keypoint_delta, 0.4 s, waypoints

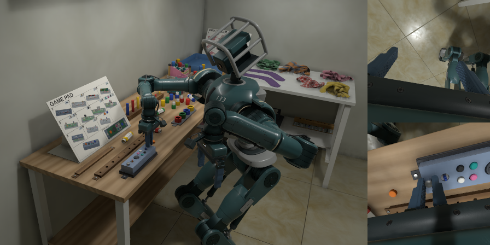R -127 776 1335, 1 100 1, -42 1 -91, 13. L 107 601 864, 0 100 0, -37 0 93, 110. Base. Camera 838, 2 44 90, 100 -5 0

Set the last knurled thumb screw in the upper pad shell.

R500501501506500473495500525 L500500500 B500500500
